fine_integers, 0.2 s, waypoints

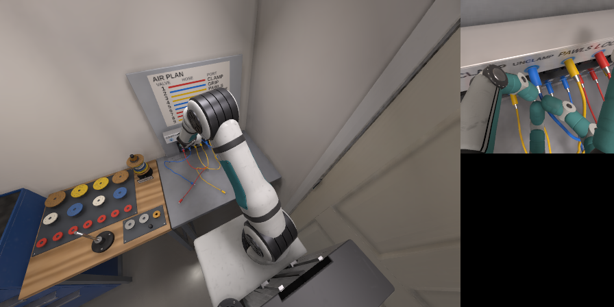R 747 16 202, 69 -35 -64, -72 -47 -52, 8, tips 0 -12 133, 112 -36 129, 8 10 132, -7 10 133, -113 -36 129. Base. Camera 12 153 880, 57 -29 -77, -45 -89 0
74658,1613,20240,-22641,15547,-12775,833,0,-1188,13283,11234,-3618,12929,758,998,13230,-706,980,13252,-11264,-3636,12924,0,0,0

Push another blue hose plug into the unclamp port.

73453,1871,20710,-22642,15546,-12777,3045,0,-2277,13290,11269,-3619,12899,1374,2062,13085,-1419,1996,13178,-11298,-3637,12894,19,-5,0
